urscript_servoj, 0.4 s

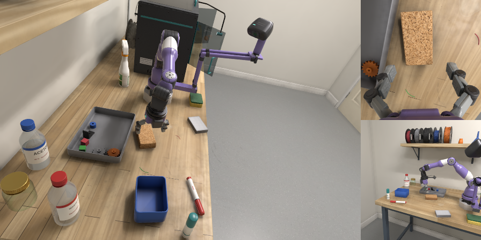R joints -8 42 73 20 78 -33, 355 16 78, -24 -10 -97, -38 93 0, 82. Camera 969 62 619, -80 7 -60, -6 98 19
servoj([-0.1316, 0.7354, 1.2787, 0.3404, 1.3696, -0.5783])
rq_move(1)

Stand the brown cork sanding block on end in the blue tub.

servoj([-0.1219, 0.7381, 1.3433, 0.2695, 1.3015, -0.5138])
